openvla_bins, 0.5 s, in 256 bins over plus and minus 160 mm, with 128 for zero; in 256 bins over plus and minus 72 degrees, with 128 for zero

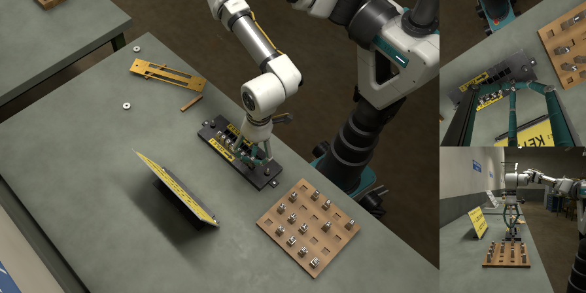R 94 33 1169, 0 52 86, -28 82 -50, 11, tips 0 -11 199, 10 7 199, -12 7 200. Base. Camera 1090, 0 -52 -85

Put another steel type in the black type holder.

128 135 139 128 128 128 0 128 128 128 128 128 128 128 128 128 128 128 128
